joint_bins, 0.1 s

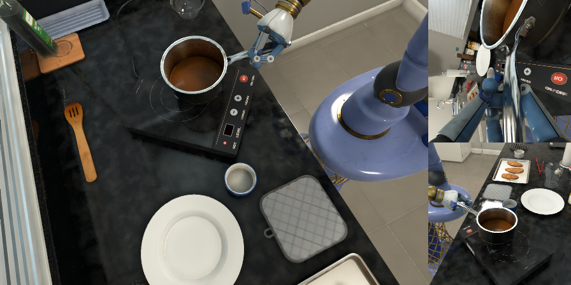R joints 68 6 -2 130 63 73 55, 358 -207 1090, 76 38 -52, -52 -10 -85, 32, tips 0 32 104, -13 -5 124, 14 -22 108. Torso joints 534. Camera 589 126 1596, -10 -35 -93, -91 42 -6

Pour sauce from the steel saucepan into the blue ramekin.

128 127 128 128 128 129 129 30 128 127 129 128 128 128 129 127 127 128
